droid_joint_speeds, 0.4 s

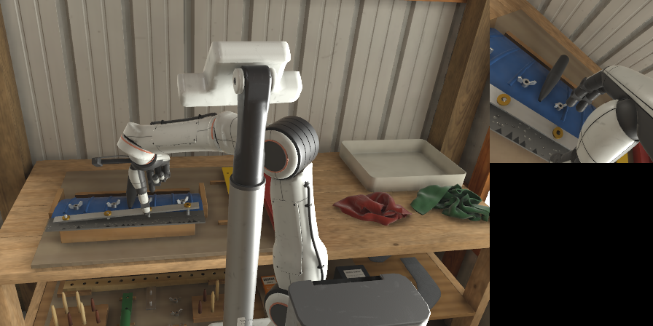R joints -46 5 106 -56 59 51, 527 337 153, 3 -8 -100, 100 -1 3, 90, tips 21 13 177, 33 123 178, 8 126 178, -14 57 94, -31 56 85. Torso joints 433. Base. Camera -583 269 861, 87 -18 -47, -17 -98 6

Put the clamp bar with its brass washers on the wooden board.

[-0.15, 0.24, -0.29, -0.03, 0.15, 0.03, 0.58, -0.001, 0.026, 0.000, 0.000, -0.038, 0.000, 0.001, -0.039, 0.000, 0.000, 0.000, 0.000, 0.000, 0.000, 0.000, 0.000, 0.000, 0.000, 0.000]
